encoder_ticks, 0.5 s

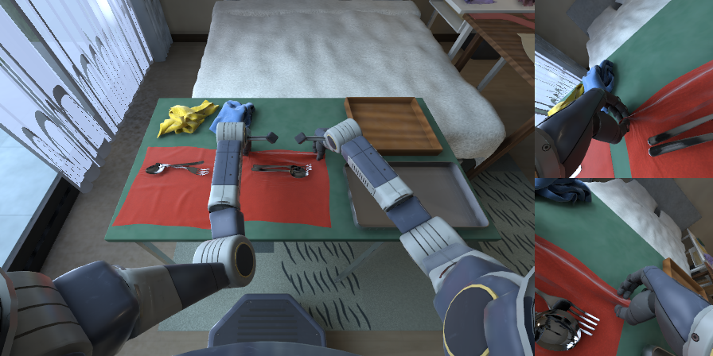R joints 30 41 -61 68 19 -58 29, 601 -176 815, 1 0 -100, 100 0 1, 18, tips 14 29 124, 23 62 125, 7 62 125, -10 40 66, -22 40 59. L joints -41 40 48 61 -29 -54 0, 605 72 812, 1 0 -100, -100 0 -1, 0, tips 17 -45 119, 22 -58 123, 5 -56 121, -10 -40 63, -21 -39 57. Torso joints 599. Base. Head 0 57. Camera 70 -1 1452, 56 0 -83, 0 -100 0
2392,2520,1352,2818,2262,1389,2374,18,14,29,124,23,62,125,7,62,125,-10,40,66,-22,40,59,1585,2508,2593,2745,1721,1429,2050,0,17,-45,119,22,-58,123,5,-56,121,-10,-40,63,-21,-39,57,599,0,0,2048,2047,2699

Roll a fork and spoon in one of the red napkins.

2397,2510,1348,2818,2253,1398,2375,0,17,55,115,22,51,121,5,51,120,-9,40,61,-20,40,56,1581,2501,2594,2746,1723,1431,2052,0,16,-49,119,22,-53,123,6,-53,122,-9,-40,57,-21,-40,54,599,0,0,2048,2047,2699
